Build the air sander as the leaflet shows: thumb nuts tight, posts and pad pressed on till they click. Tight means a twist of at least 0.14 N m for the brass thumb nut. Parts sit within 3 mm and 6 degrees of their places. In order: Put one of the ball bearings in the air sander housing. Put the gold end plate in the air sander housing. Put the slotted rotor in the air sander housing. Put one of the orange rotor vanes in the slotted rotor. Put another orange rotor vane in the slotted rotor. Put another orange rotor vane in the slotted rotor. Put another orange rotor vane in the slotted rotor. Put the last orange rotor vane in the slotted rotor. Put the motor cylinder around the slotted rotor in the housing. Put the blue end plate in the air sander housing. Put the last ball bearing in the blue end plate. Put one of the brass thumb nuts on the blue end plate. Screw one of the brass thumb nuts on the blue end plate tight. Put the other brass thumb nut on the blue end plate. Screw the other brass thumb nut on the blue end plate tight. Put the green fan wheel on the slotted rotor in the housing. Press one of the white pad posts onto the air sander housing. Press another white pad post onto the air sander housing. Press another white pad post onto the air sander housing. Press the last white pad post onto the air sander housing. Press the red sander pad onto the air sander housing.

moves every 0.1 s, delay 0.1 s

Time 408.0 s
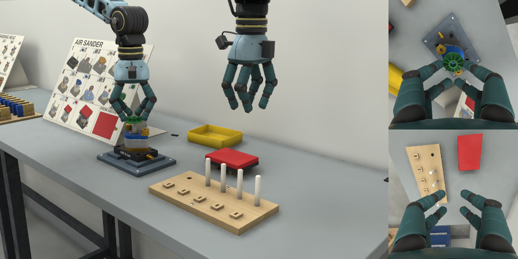C517 R526549451499600499575501566026t518479631i519521631m481521631r481479631e507465383 L462567494500600497401500487034t519525631i519475631m481490627r481510627e403481535

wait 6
L498500500
L498501500
hold
L498503500
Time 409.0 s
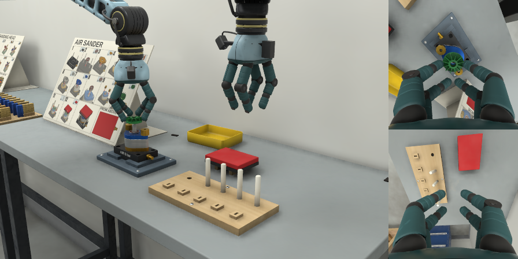C517 R526549451499600499575501566026t518479631i519521631m481521631r481479631e507465383 L462567494500600497401500487034t519525631i519475631m481490627r481510627e403481535

L498504500
L498506500
L498507500
L498507499
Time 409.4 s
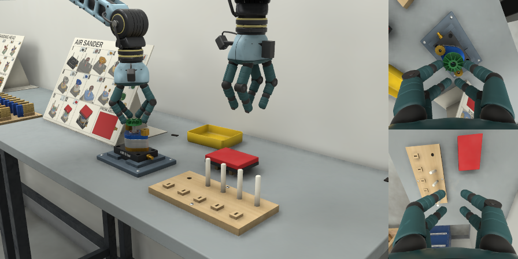C517 R526549451499600499575501566026t518479631i519521631m481521631r481479631e507465383 L462569494500600497401500488034t519525631i519475631m481490627r481510627e403482535

L498507499
L499507500
L499506500
L499505500
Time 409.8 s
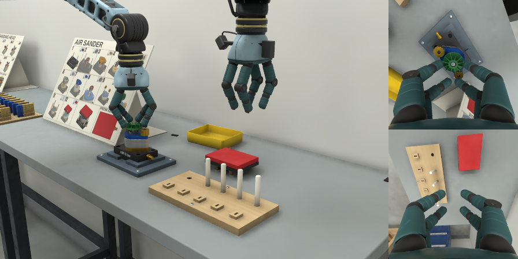C517 R526549451499600499575501566026t518479631i519521631m481521631r481479631e507465383 L462571494500600497401500487034t519525631i519475631m481490627r481510627e403483534

L498499500
L499499500i500518494
hold
hold
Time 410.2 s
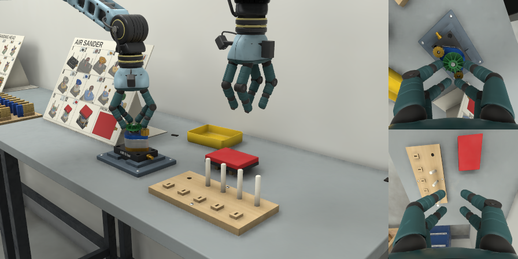C517 R526549451499600499575501566026t518479631i519521631m481521631r481479631e507465383 L462571494500600497401500487033t519525631i519475631m481490627r481510627e403483534

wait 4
L499500501
hold
L498500501
L497500500
L497500499
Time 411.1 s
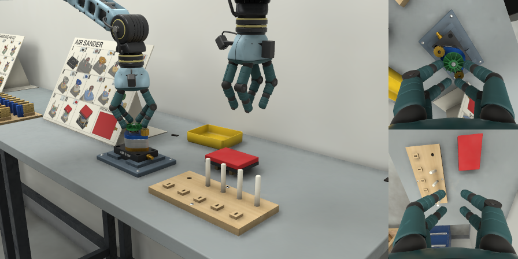C517 R526549451499600499575501566026t518479631i519521631m481521631r481479631e507465383 L462571494500600497401500487033t519525631i519475631m481490627r481510627e403483534

L498500499
L499500499
L500500499
L500500500
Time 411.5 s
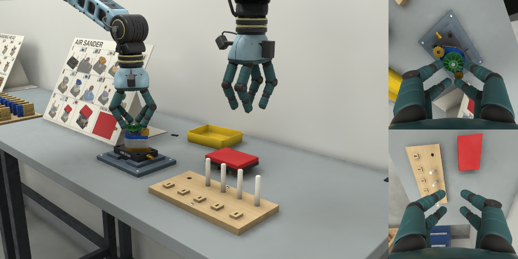C517 R526549451499600499575501566026t518479631i519521631m481521631r481479631e507465383 L462571494500600497401500487033t519525631i519475631m481490627r481510627e403483534

L499501500
L498502500
L498503500501500499500
L498504500
hold
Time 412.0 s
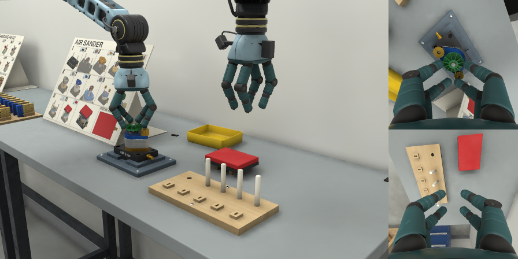C517 R526549451499600499575501566026t518479631i519521631m481521631r481479631e507465383 L462571494501600498401500487033t519525631i519475631m481490627r481509626e404483534

Lr500502502
L499499500
hold
hold
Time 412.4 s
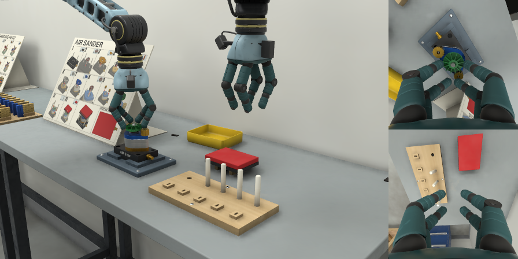C517 R526549451499600499575501566026t518479631i519521631m481521631r481479631e507465383 L462571494501600499401501487033t519525631i519475631m481490627r481509626e404483534

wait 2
L498501500
hold
L498500500
hold
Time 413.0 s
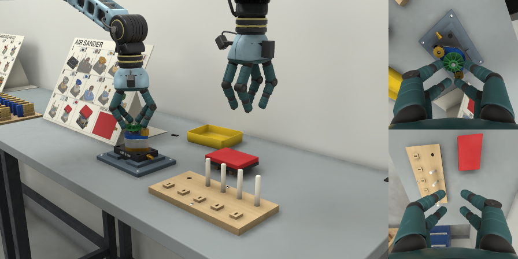C517 R526549451499600499575501566026t518479631i519521631m481521631r481479631e507465383 L462571494501600498401501488033t519525631i519475631m481490627r481509627e404483534

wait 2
L499500500
hold
L499501501
hold
L498501500
L498501500499500500500
L498502500
L498503500
L499504500499500500500
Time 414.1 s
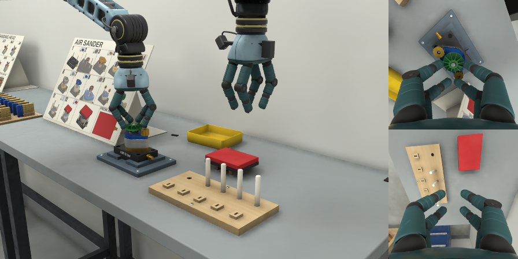C517 R526549451499600499575501566026t518479631i519521631m481521631r481479631e507465383 L462571494501600498401500487033t519525631i519475631m481490627r481509626e403483534

L499504500
hold
L499500500
hold
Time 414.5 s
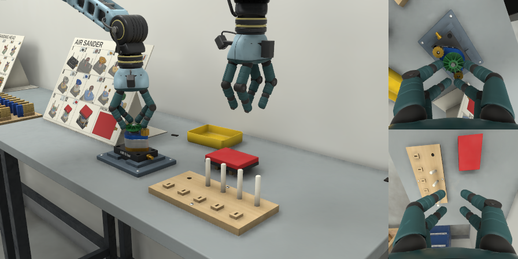C517 R526549451500600499575501566026t518479631i519521631m481521631r481479631e507465383 L461571494500600498401500487033t519525631i519475631m481490627r481509626e404484534

hold
hold
hold
hold
L499500500
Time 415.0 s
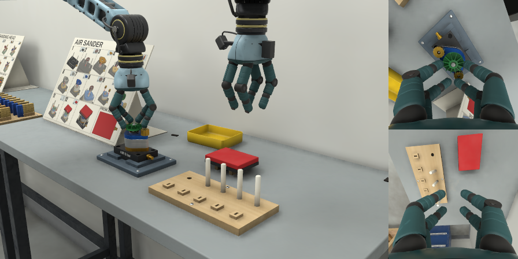C517 R526549451499600499575501566026t518479631i519521631m481521631r481479631e507465383 L462571494500600497401500488033t519525631i519475631m481490627r481509626e403483534

L499499499
L500499499
L500499500
L499500501
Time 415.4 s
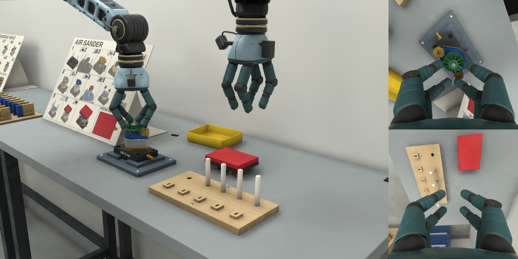C517 R526549451499600499575501566026t518479631i519521631m481521631r481479631e507465383 L462571494500600497401500488033t519525631i519475631m481490627r481510627e404483534

L497500502
L496500501
L496500500
L498500498
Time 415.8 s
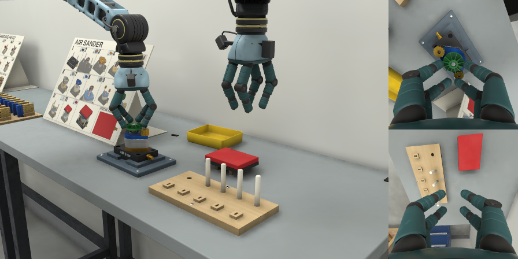C517 R526549451499600499575501566026t518479631i519521631m481521631r481479631e507465383 L462571494501600497401500488033t519525631i519475631m481490627r481510627e403483534

L499501498
L500501498
L500501499
L499502500
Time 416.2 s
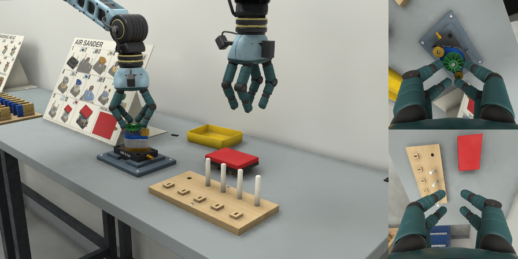C517 R526549451500600499575501566026t518479631i519521631m481521631r481479631e507465383 L462571494500600497401500487033t519525631i519475631m481490627r481510627e403483534

L499503500
L499504500
hold
L499500500
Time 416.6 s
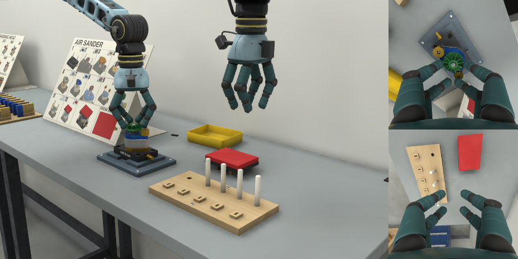C517 R526549451500600499575501566026t518479631i519521631m481521631r481479631e507465383 L462571494500600498401500487033t519525631i519475631m481490627r481510626e404483534

hold
hold
hold
hold
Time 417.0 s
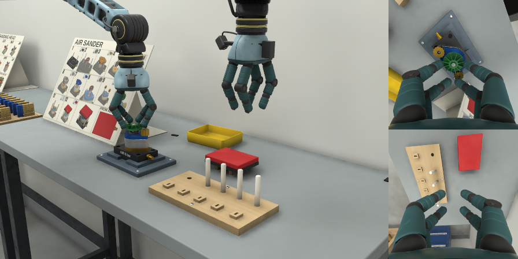C517 R526549451499600499575501566026t518479631i519521631m481521631r481479631e507465383 L462571494500600497401500487033t519525631i519475631m481490627r481510627e403483534

hold
L499495500
L499489500
L499486500i500517495r500499500
L498486500
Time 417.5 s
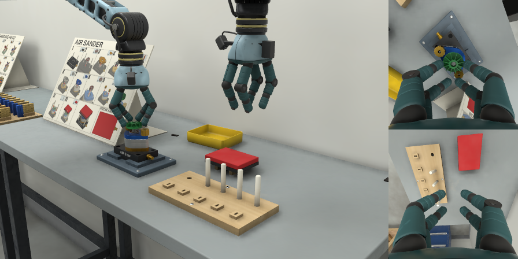C517 R526549451499600499575501566026t518479631i519521631m481521631r481479631e507465383 L462569494501600497401500487033t519525631i519475631m481490627r481511628e403482535

L498490500
hold
hold
hold
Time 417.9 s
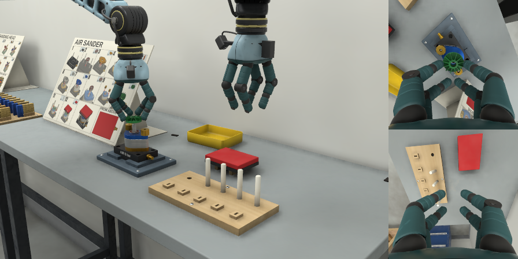C517 R526549451499600499575501566026t518479631i519521631m481521631r481479631e507465383 L462566494501600497401500487033t519525631i519475631m481490627r481510627e403481535

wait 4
L498500499501500500500
L499500499
L499501499501500501500
L499502500
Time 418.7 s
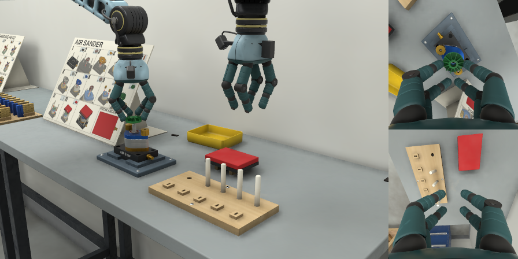C517 R526549451499600499575501566026t518479631i519521631m481521631r481479631e507465383 L462566494500600498401500488033t519525631i519475631m481490627r481510627e403481535

L499503500
L499504500
L498506500
L498507500
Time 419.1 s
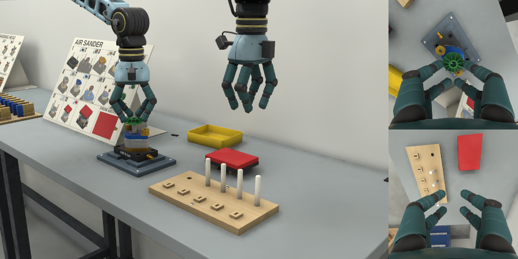C517 R526549451499600499575501566026t518479631i519521631m481521631r481479631e507465383 L462568494499600498401499487033t519525631i519475631m481490627r481510627e404482534

L498507500
L499507500
L499507500
L498507499
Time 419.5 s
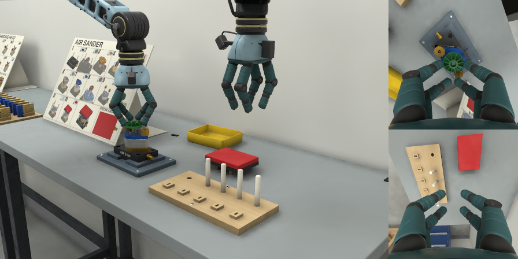C517 R526549451499600499575501566026t518479631i519521631m481521631r481479631e507465383 L462570494499600498401499488033t519525631i519475631m481490627r481510627e404483534

L498506500
L498499500
L499499500r500502501
hold
